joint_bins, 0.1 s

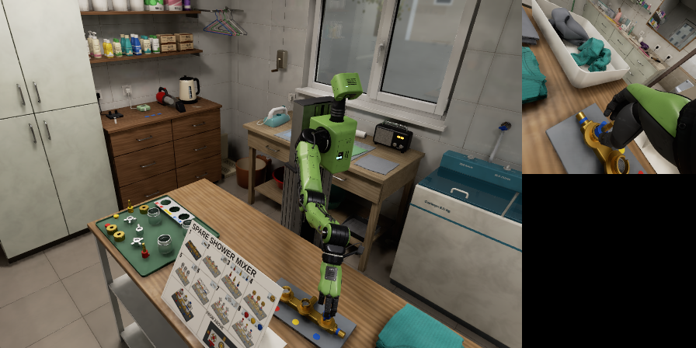R joints 61 28 45 -74 23, 691 -493 926, 0 0 -100, 73 -69 0, 33, tips 15 23 124, 23 71 126, 7 71 125, -10 42 60. Torso joints 637. Base. Camera 1225 -1056 1775, -77 43 -47, 47 88 3

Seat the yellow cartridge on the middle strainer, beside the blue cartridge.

132 127 134 119 124 100 128 128 128 128 128 128 128 128 128 128 128 129 128 128 128 128
